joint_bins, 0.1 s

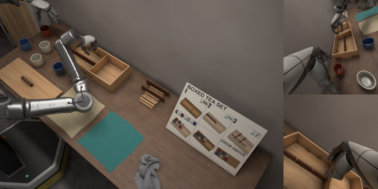R joints 65 44 -39 115 52 -98 55, 672 -126 141, 3 0 -100, 98 21 3, 30, tips 15 27 134, 26 74 136, 7 74 135, -11 43 71. L joints 72 74 -42 118 98 -72 13, 599 220 203, 0 0 -100, -64 77 0, 104, tips 9 10 133, 25 -112 135, 6 -113 135, -11 -113 131. Torso joints 535. Base. Camera 181 -1182 1300, 36 43 -83, 75 -66 -2

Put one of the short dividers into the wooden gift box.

125 133 132 125 131 132 121 74 128 128 128 128 128 128 128 128 128 128 128 128 128 128 128 128 128 128 128 255 128 128 128 128 128 128 128 128 128 128 128 128 128 128 128 128
